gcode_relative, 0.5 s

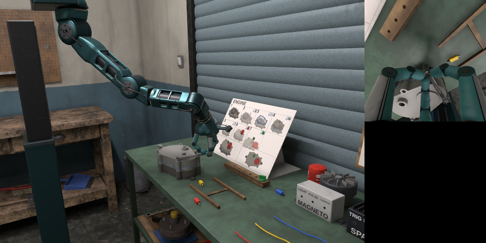R 494 -345 94, -1 5 -100, -97 -25 0, 9, tips 0 -11 136, 17 10 136, -7 4 137. Base. Camera -109 -1333 520, 44 87 -24, 89 -46 -5

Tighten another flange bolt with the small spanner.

G91 G1 X-14.7 Y-31.9 Z0.3 A0.1 B0.0 C-17.0 S0.0
M100 (middle) 0.0 1.0 -0.2
